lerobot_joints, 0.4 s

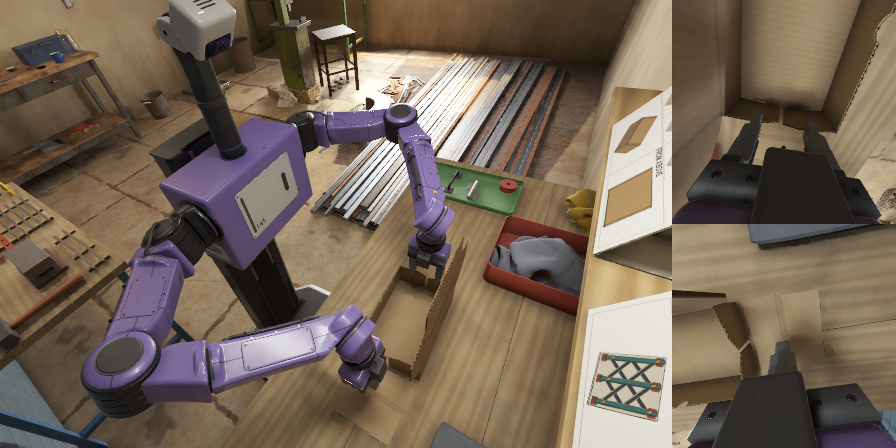R joints 105 52 63 107 -69 -81 79, 516 -225 89, 16 0 -99, -2 -100 0, 0. L joints 93 31 77 91 -59 -94 -4, 521 100 80, -1 -1 -100, -100 3 1, 60. Torso joints 709. Base. Camera 649 -418 815, -44 56 -71, 85 51 -13
{"right_j1.pos": 105.3, "right_j2.pos": 52.1, "right_j3.pos": 63.5, "right_j4.pos": 106.7, "right_j5.pos": -69.1, "right_j6.pos": -81.1, "right_j7.pos": 78.6, "right_grip.pos": 0, "left_j1.pos": 93.0, "left_j2.pos": 30.7, "left_j3.pos": 76.9, "left_j4.pos": 90.7, "left_j5.pos": -58.5, "left_j6.pos": -93.8, "left_j7.pos": -4.4, "left_grip.pos": 64, "t1.pos": 709.1, "forward.pos": 0.0, "left.pos": 0.0, "turn_left.pos": 0.0}

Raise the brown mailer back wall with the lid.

{"right_j1.pos": 103.5, "right_j2.pos": 63.5, "right_j3.pos": 60.0, "right_j4.pos": 106.8, "right_j5.pos": -66.1, "right_j6.pos": -83.4, "right_j7.pos": 67.1, "right_grip.pos": 0, "left_j1.pos": 91.7, "left_j2.pos": 30.3, "left_j3.pos": 76.6, "left_j4.pos": 89.8, "left_j5.pos": -60.5, "left_j6.pos": -92.2, "left_j7.pos": -5.0, "left_grip.pos": 64, "t1.pos": 708.1, "forward.pos": 0.0, "left.pos": 0.0, "turn_left.pos": 0.0}
